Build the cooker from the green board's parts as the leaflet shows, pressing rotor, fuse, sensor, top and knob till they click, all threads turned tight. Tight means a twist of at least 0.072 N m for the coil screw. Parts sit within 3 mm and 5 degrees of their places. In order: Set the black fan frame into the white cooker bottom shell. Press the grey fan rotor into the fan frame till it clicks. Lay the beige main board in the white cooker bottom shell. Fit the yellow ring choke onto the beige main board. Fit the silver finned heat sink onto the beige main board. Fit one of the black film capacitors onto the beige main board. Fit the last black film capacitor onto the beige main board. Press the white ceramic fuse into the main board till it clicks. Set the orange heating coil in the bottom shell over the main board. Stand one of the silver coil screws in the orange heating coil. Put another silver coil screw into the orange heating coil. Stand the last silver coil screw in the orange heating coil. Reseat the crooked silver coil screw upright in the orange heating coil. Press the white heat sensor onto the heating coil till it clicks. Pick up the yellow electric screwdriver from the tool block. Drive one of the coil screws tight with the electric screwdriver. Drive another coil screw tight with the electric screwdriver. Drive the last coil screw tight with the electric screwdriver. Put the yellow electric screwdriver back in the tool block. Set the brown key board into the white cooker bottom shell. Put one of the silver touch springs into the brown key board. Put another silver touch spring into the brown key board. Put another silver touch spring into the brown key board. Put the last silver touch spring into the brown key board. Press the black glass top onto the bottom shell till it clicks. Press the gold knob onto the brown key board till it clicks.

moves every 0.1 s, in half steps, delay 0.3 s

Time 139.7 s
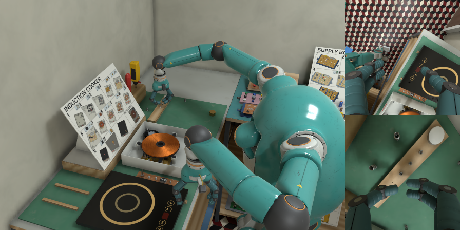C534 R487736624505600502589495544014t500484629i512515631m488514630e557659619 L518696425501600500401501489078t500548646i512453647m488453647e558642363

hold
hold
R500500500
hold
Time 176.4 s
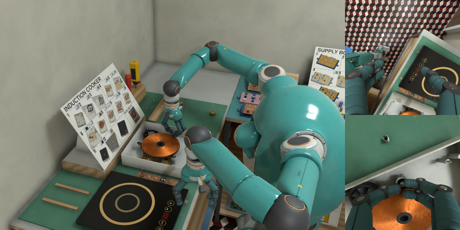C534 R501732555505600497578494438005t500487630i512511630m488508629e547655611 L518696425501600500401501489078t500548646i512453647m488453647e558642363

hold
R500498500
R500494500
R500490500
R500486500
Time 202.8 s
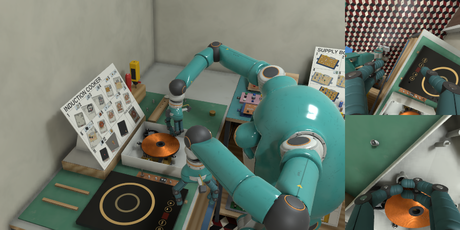C534 R500732555493600495554500416000t500492630i512505631m488504630e552657615 L518696425501600500401501489078t500548646i512453647m488453647e557642363

R500502500
hold
R500502500
hold
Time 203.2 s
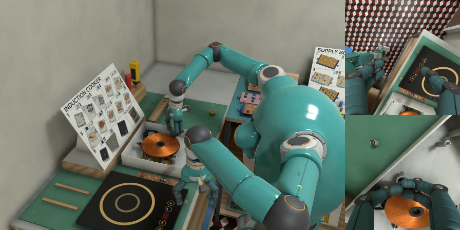C534 R500732555493600495554500416000t500492630i512505631m488504630e551657615 L518696425501600500401501489078t500548646i512453647m488453647e557642363

hold
hold
R500498500
R500494500
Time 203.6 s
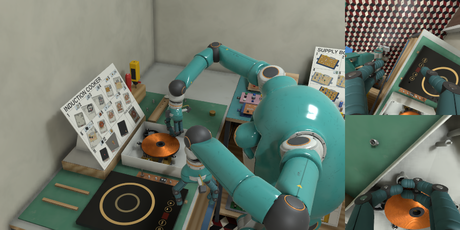C534 R500733555493600495554500416000t500492630i512505631m488504630e551657615 L518696425501600500401501489078t500548646i512453647m488453647e557642363

R500488500
R502482504
R504472520
R508464544
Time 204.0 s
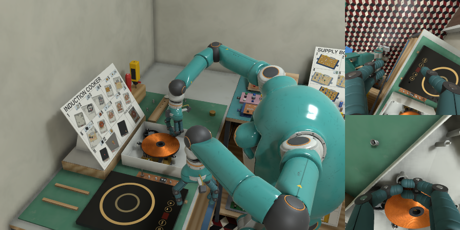C534 R500732555493600495554500416000t500492630i512505631m488504630e551657615 L518696425501600500401501489078t500548646i512453647m488453647e557642363

R514472574503500497500
R520486598504500494500
R520496609504500494500
R520498611
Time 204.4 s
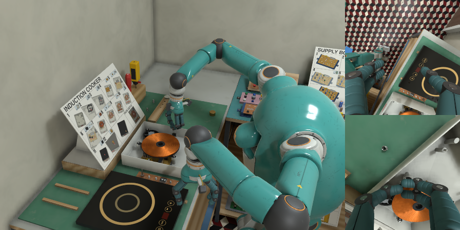C534 R501725561493600495554500416000t500492630i512505631m488504630e555654618 L518696425501600500401501489078t500548646i512453647m488453647e557642363

R522498608503500497500
R519496607505500496500
R517502593504500494500
R515512576
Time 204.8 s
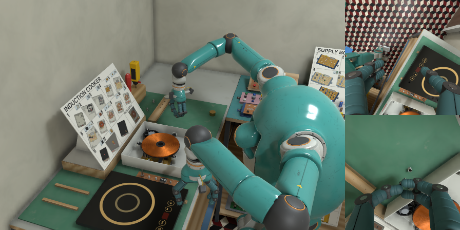C534 R506724588496600497554500416000t500492630i512505631m488504630e572650626 L518696425501600500401501489078t500548646i512453647m488453647e558642363

R508522551503500497500
R504528531e503500501
R502532514
R500532506
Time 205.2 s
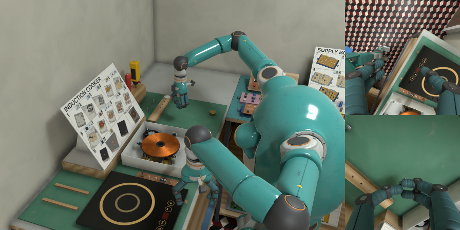C534 R509727604500600499554499416000t500492630i512505631m488504630e579649628 L518696425501600500401501489078t500548646i512453647m488453647e558642363

R502536504
R501536502
R500536500
R499534498
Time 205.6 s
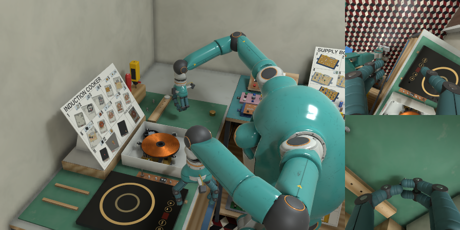C534 R510734607500600500554500416000t500492630i512505631m488504630e578650628 L518696425501600500401501489078t500548646i512453647m488453647e557642363

R499526498
R500518500
R500510500
R500506500
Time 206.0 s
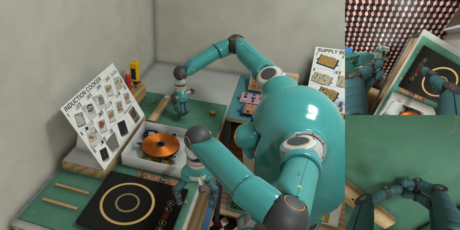C534 R510740607500600500554500416000t500492630i512505631m488504630e576652628 L518696425501600500401501489078t500548646i512453647m488453647e557642363

hold
hold
hold
hold
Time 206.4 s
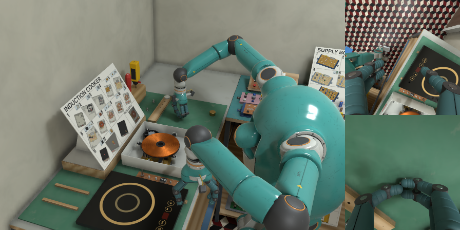C534 R510742607500600500554500416000t500492630i512505631m488504630e576654628 L518696425501600500401501489078t500548646i512453647m488453647e557642363

hold
R500502500
R500504500
R500508500
R500508500
R500506500
R500506500
hold
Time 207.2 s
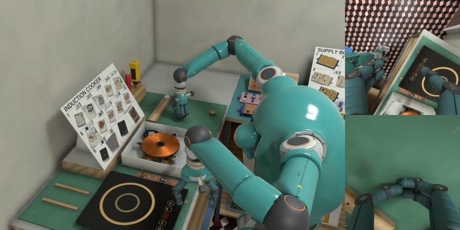C534 R510743607500600500554500416000t500492630i512505631m488504630e576654628 L518696425501600500401501489078t500548646i512453647m488453647e557643363

R500504500
R500500500
hold
hold
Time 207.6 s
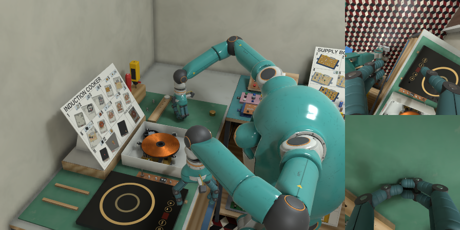C534 R510744607500600500554500416000t500492630i512505631m488504630e575654628 L518696425501600500401501489078t500548646i512453647m488453647e557642363

hold
hold
hold
Rt500501500i500498499
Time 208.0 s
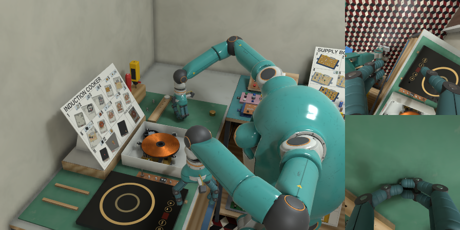C534 R510744607500600500554500416000t500492629i512505631m488504630e575654628 L518696425501600500401501489078t500548646i512453647m488453647e557643363

Rt500501500i500499500
Rt500499500i500501500m500501500
Rt500497500i500503500m500503500
Rt500495500i500505500m500505500
Rt500491500i500510500m500511501
Rt500491500i500511500m500512501
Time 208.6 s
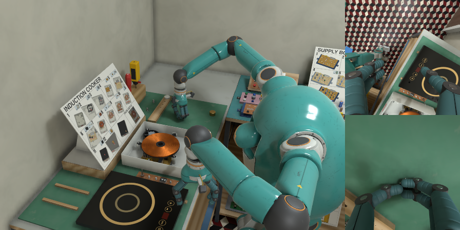C534 R510744607500600500554500416000t500492630i512506631m488504630e575654628 L518696425501600500401501489078t500548646i512453647m488453647e557642363

hold
hold
Rm500503500
hold
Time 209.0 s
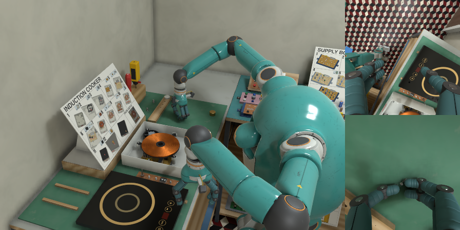C534 R510744607500600500554500416012t500484630i512514631m488513630e575654628 L518696425501600500401501489078t500548646i512453647m488453647e557642363

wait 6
R500498500
R500496500
R500492500
R500486500
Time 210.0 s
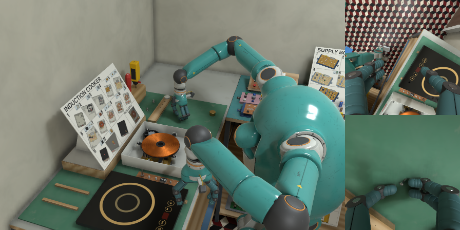C534 R510744607500600500554500416021t500481630i512518631m488519631e575654628 L518696425501600500401501489078t500548646i512453647m488453647e557642363

R500478500
R500474500
R500472500
R500478500
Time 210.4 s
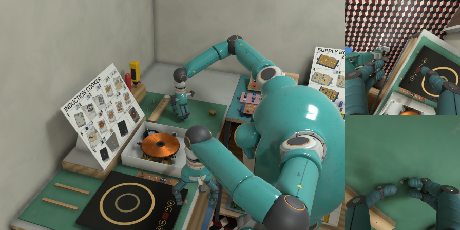C534 R510742607500600500554500416021t500481630i512518631m488519631e576654628 L518696425501600500401501489078t500548646i512453647m488453647e557643363

R500488500
hold
hold
hold
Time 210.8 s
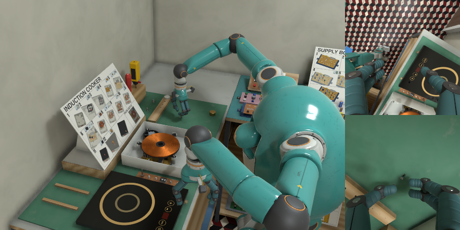C534 R510737607500600500554500416021t500481630i512518631m488519631e577652628 L518696425501600500401501489078t500548646i512453647m488453647e557642363

R501482502500484500500
R503466501500466500500
R503472501500440500500
R503488501500418500500
R503496503500410500500
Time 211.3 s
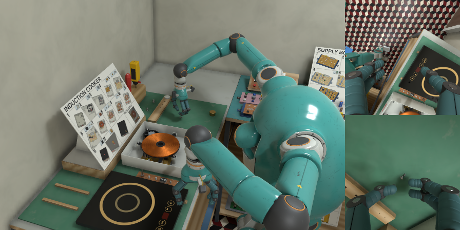C534 R510735607500600500558500419021t500481630i512518631m488519631e578651628 L518696425501600500401501489078t500548646i512453647m488453647e557643363

R503498501500408500500
R504498500502406499500
R505498502503406501500
R503498503501406502500e504494500
